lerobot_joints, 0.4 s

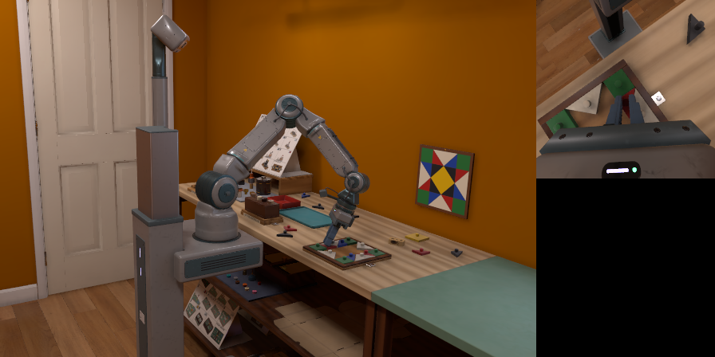R joints -7 45 -53 113 32 66 -34, 374 -209 34, -34 20 -92, 50 86 0, 12. Torso joints 473. Base. Camera -696 -1499 604, 53 82 -21, 85 -53 2
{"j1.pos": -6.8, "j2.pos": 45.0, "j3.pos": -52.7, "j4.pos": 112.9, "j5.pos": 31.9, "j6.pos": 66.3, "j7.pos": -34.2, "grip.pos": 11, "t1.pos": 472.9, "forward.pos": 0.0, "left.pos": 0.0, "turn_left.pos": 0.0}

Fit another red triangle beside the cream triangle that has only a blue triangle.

{"j1.pos": -6.7, "j2.pos": 45.1, "j3.pos": -52.6, "j4.pos": 112.9, "j5.pos": 32.0, "j6.pos": 66.2, "j7.pos": -34.2, "grip.pos": 21, "t1.pos": 472.8, "forward.pos": 0.2, "left.pos": 0.0, "turn_left.pos": 0.0}
